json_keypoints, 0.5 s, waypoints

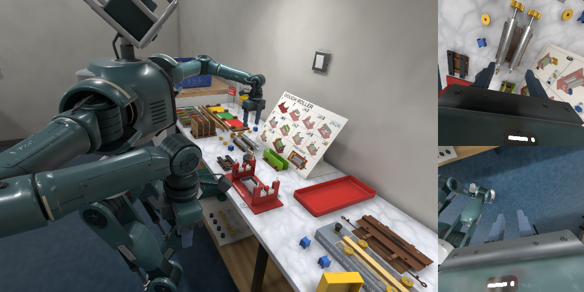R 269 -347 174, 1 1 -100, 50 -86 -1, 27. L 434 415 141, -4 -1 -100, 80 60 -4, 64. Base. Camera 363 -700 597, -7 88 -48, 99 10 4
{"right": {"points": [268.1, -347.8, 294.3, 257.0, -326.1, 174.5, 280.9, -367.0, 174.2]}, "left": {"points": [438.7, 416.1, 260.6, 467.6, 440.0, 139.0, 400.5, 389.0, 142.3]}, "base": [0.0, 0.0, 0.000]}

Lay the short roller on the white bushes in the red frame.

{"right": {"points": [268.2, -347.7, 294.4, 257.1, -326.0, 174.5, 280.9, -366.9, 174.3]}, "left": {"points": [437.7, 440.6, 205.9, 474.4, 461.6, 86.0, 401.5, 419.2, 85.9]}, "base": [0.0, -0.1, 0.000]}
